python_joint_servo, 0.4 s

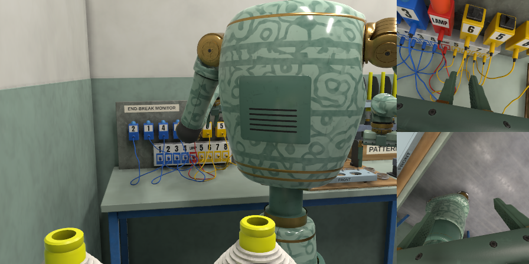R joints 36 50 -57 115 89 -110 90, 362 -242 133, 0 0 -100, 0 -100 0, 110. L joints 9 24 13 121 57 -129 76, 427 438 236, 41 29 -86, 57 -82 0, 24. Torso joints 415. Base. Camera -1039 -239 470, 88 45 -17, 45 -89 -1
right.servo_j([0.636, 0.864, -1.000, 2.004, 1.547, -1.919, 1.573])
right.gripper.move(0.110)
left.servo_j([0.159, 0.426, 0.221, 2.108, 0.994, -2.249, 1.319])
left.gripper.move(0.024)
torso.move(0.415)
base.move(0.000, 0.000, 0.000)

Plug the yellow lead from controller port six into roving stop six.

right.servo_j([0.638, 0.861, -1.002, 2.005, 1.547, -1.923, 1.579])
left.servo_j([0.088, 0.404, 0.237, 2.438, 1.473, -2.842, 1.846])
left.gripper.move(0.055)
